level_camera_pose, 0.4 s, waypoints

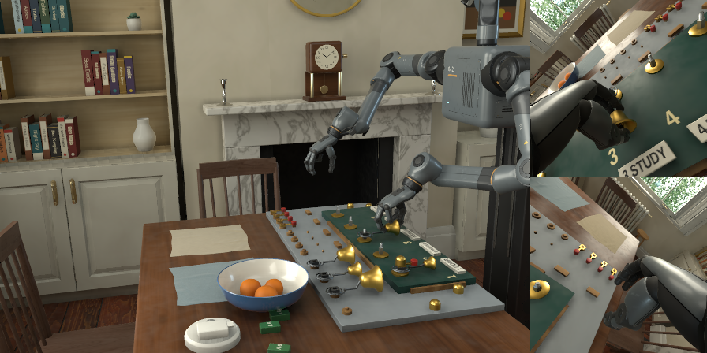R 202 472 1979, 1 100 0, -98 1 -20, 54, tips 17 11 123, 27 82 125, 6 82 125, -13 40 67. L 386 577 1610, 2 100 0, 99 -2 17, 32, tips 17 -24 123, 26 -73 125, 6 -74 125, -14 -43 56. Base. Camera 654, -1 24 97, 100 3 0
R550618745501600500402501480054t500500500i500500500m500500500r500500500 L596644652502600500599498517032t500500500i500500500m500500500r500500500 B500500500

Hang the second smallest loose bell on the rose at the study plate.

R550618745500600500402500480055r500500499 L597646652501600500599499517018t502479494i499512498m500511497
